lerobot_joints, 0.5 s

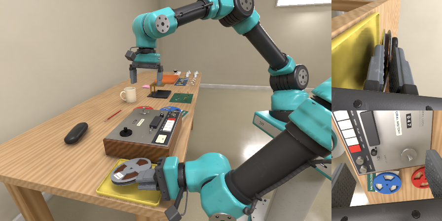R joints -17 47 66 -18 68 -44, 754 -119 262, 7 7 -100, 92 -39 4, 94. L joints 11 56 94 148 45 76, 792 180 64, 93 -29 -23, 16 -23 96, 11. Camera 778 513 413, -14 -90 -41, -99 16 -2
{"right_j1.pos": -17.4, "right_j2.pos": 47.0, "right_j3.pos": 66.5, "right_j4.pos": -17.8, "right_j5.pos": 68.5, "right_j6.pos": -43.7, "right_grip.pos": 100, "left_j1.pos": 11.3, "left_j2.pos": 55.5, "left_j3.pos": 94.5, "left_j4.pos": 148.4, "left_j5.pos": 45.0, "left_j6.pos": 75.8, "left_grip.pos": 12}

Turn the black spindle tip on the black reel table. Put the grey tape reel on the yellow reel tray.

{"right_j1.pos": -17.3, "right_j2.pos": 47.0, "right_j3.pos": 66.5, "right_j4.pos": -17.8, "right_j5.pos": 68.4, "right_j6.pos": -43.7, "right_grip.pos": 100, "left_j1.pos": 11.4, "left_j2.pos": 56.7, "left_j3.pos": 94.2, "left_j4.pos": 149.0, "left_j5.pos": 45.5, "left_j6.pos": 73.9, "left_grip.pos": 27}
